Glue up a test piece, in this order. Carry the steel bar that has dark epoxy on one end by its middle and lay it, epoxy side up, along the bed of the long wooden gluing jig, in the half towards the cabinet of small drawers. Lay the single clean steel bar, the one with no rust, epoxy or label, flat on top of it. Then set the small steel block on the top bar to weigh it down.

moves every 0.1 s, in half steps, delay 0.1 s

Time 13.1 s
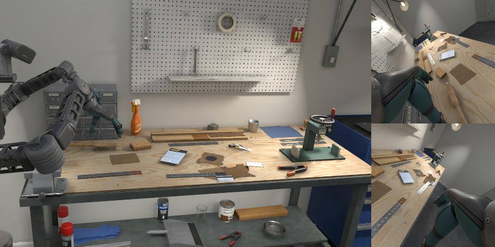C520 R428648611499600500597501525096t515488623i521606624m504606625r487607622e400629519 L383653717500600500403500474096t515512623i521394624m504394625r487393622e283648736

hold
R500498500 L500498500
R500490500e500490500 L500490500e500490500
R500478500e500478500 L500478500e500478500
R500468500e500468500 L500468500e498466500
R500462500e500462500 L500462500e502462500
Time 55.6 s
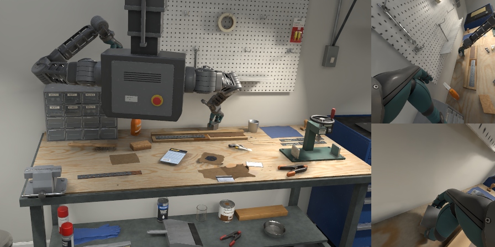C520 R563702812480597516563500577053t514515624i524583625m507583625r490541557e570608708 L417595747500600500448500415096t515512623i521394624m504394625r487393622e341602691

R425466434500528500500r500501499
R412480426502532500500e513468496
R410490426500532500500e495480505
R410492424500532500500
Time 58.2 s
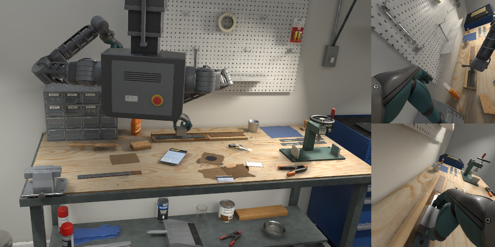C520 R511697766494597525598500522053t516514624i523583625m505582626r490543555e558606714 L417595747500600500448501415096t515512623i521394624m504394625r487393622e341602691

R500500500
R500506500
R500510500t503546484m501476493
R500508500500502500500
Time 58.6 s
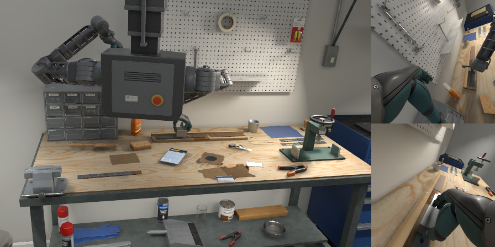C520 R511699766494597525598500522053t516514624i523583625m505582626r490543555e558606714 L417595747500600500448501415096t515512623i521394624m504394625r487393622e341602691

R500506500
R500508502t502536490i498481497m500482495
Rt501513499i499494500m499493499
R502502500t501499500i500501500m499501500
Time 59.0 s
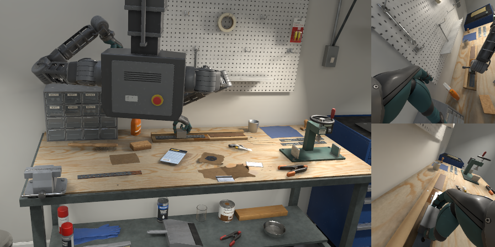C520 R511701766494597525598500521054t514514624i524583625m507583626r490543555e557608714 L417595747500600500448501415096t515512623i521394624m504394625r487393622e341602691

Rt501497500i500503500m500503500
Rt501496499i500505500m500505500
Rt501487499i500512500m500512500r500498505
Rt501490500i500508500m500507500r500498507
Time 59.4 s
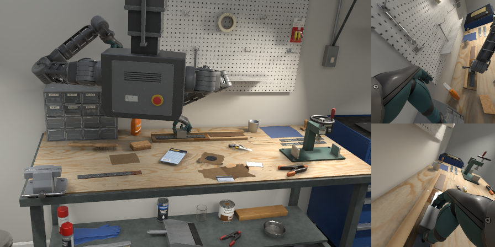C520 R511702766494597525598500521062t515510624i524587625m506587626r490543555e557608714 L417595747500600501448501415096t515512623i521394624m504394625r487393622e341602691

Rt500495500i500501500m500500499r500498508
Rt500502500i500495500r500499506
hold
Rt500502500m500499500r500500502
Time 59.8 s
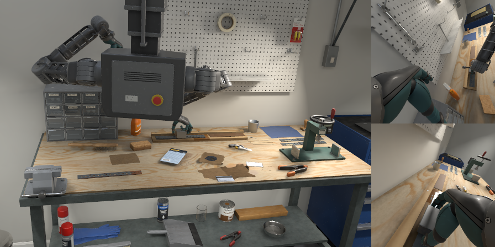C520 R511702766494597525598500521072t515503624i524590625m506590625r490540564e557608714 L417595747500600500448501415096t515512623i521394624m504394625r487393622e341602691

hold
Rt500501500
hold
hold
hold
R498500498
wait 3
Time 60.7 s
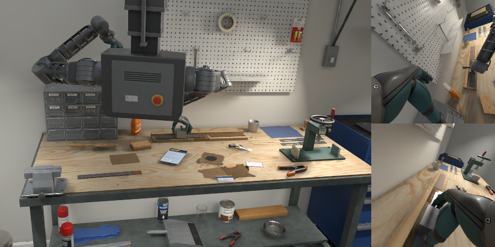C520 R511702766494597525598500521069t515504624i524589625m506589625r490540566e557608714 L417595747500600500448501415096t515512623i521394624m504394625r487393622e341602691

R500488500t500495500i500505500m500505500
R500474500
R502456500
R503446496i500502500
R505434482t500499500
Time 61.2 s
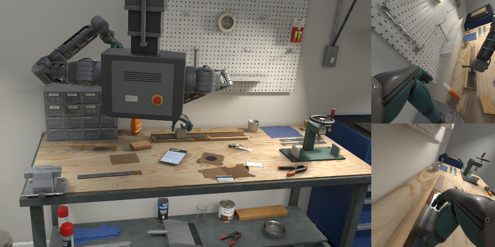C520 R511697766494597525598500521078t515500624i524593625m506594625r490540566e558606714 L417595747500600501448501415096t515512623i521394624m504394625r487393622e341602691

R510432463
R514444447e538462488
R515462442
R514478449
